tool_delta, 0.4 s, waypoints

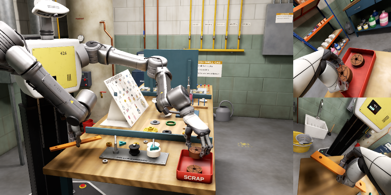R -306 470 1009, 0 100 0, -53 0 85, 23, tips 15 30 134, 26 69 135, 7 70 136, -11 47 60. L 194 480 938, 0 100 0, -69 0 72, 48, tips 13 -19 134, 26 -84 136, 7 -83 135, -12 -47 60. Base. Camera 1324, 0 26 96, 100 1 0

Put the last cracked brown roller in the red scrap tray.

R499500500500500500485t499519494i499490497m499492497r500499500 L501500537500500501486t500495500i500503500m500503500r500500500 B500500500
